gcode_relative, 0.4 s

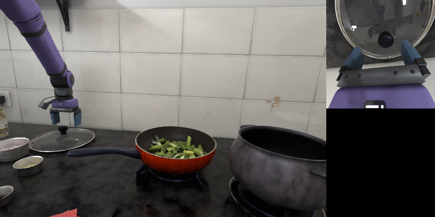R 918 48 84, 0 0 -100, 0 100 0, 94. Camera 215 -476 339, 97 12 -23, 13 -99 3

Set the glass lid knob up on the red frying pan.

G91 G1 X-4.0 Y11.4 Z-31.6
